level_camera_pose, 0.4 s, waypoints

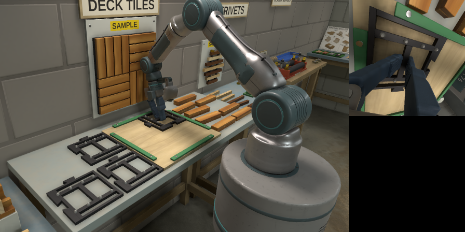R -27 558 1141, 24 95 -21, 71 -32 -63, 12. Base. Camera 582, 2 43 90, 100 -5 0
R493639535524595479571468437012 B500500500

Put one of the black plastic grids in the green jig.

R493639535523595478571468437027
